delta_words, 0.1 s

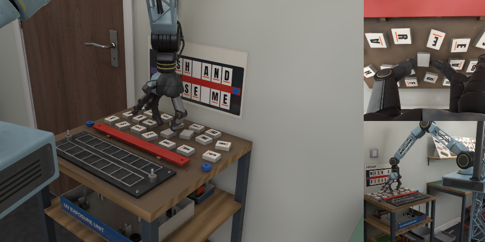R -39 476 1090, 1 100 0, -74 0 67, 39, tips 0 -32 175, 30 125 157, 0 30 178, -30 125 157. Base. Camera 524, 1 40 92, 100 -2 0

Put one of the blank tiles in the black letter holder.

R right 0 ccw 1 close 1t500499500i500500500m500500500r500500500 B500500500
